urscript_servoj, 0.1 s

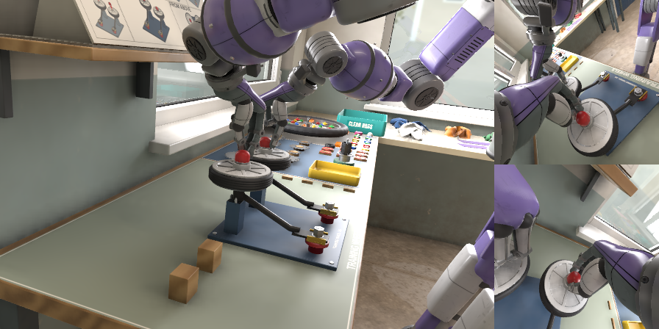R joints 35 19 -49 101 -1 -89 65, 456 -77 165, 0 0 -100, 96 -29 0, 18, tips 15 29 124, 25 62 126, 6 62 125, -10 43 56. L joints 69 29 -79 68 106 -64 -79, 457 66 173, 1 -2 -100, 25 97 -1, 0, tips 6 -51 118, 24 -56 125, 6 -58 127, -10 -41 62. Torso joints 534. Base. Camera 231 756 349, 29 -92 -27, -94 -33 10
servoj([0.6141, 0.3322, -0.8516, 1.7690, -0.0232, -1.5453, 1.1318]) # right
rq_move(207) # right
set_thumb([0.015, 0.029, 0.124]) # right
set_index([0.025, 0.062, 0.126]) # right
set_middle([0.006, 0.062, 0.125]) # right
set_ring([-0.010, 0.043, 0.056]) # right
servoj([1.2103, 0.5142, -1.3765, 1.1875, 1.8449, -1.1242, -1.3805]) # left
rq_move(255) # left
set_thumb([0.006, -0.051, 0.118]) # left
set_index([0.024, -0.056, 0.125]) # left
set_middle([0.006, -0.058, 0.127]) # left
set_ring([-0.010, -0.041, 0.062]) # left
set_torso([0.534])
set_base([0.000, 0.000, 0.0000])

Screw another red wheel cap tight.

servoj([0.6121, 0.2491, -0.8353, 1.7194, -0.1247, -1.6617, 1.2544]) # right
rq_move(248) # right
set_thumb([0.019, 0.054, 0.115]) # right
set_index([0.021, 0.046, 0.120]) # right
set_middle([0.006, 0.052, 0.120]) # right
set_ring([-0.010, 0.042, 0.056]) # right
servoj([1.2049, 0.5242, -1.3794, 1.1840, 1.8408, -1.1250, -1.3826]) # left
set_thumb([0.015, -0.042, 0.123]) # left
set_index([0.023, -0.054, 0.124]) # left
set_middle([0.006, -0.050, 0.123]) # left
